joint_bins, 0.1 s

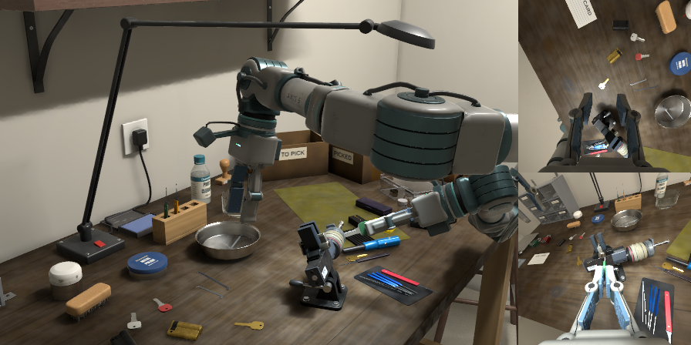R joints 26 -7 -73 114 -37 -101 72, 396 127 1021, 89 7 -45, -6 -97 -25, 2. L joints 97 41 -92 82 82 -94 91, 592 295 1094, 13 17 -98, 78 -62 0, 40. Torso joints 432. Base. Camera 226 1112 1471, 36 -87 -33, -93 -37 -1

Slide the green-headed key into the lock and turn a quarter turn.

128 128 129 125 129 131 129 0 128 128 128 128 128 128 128 107 128 128 128 128
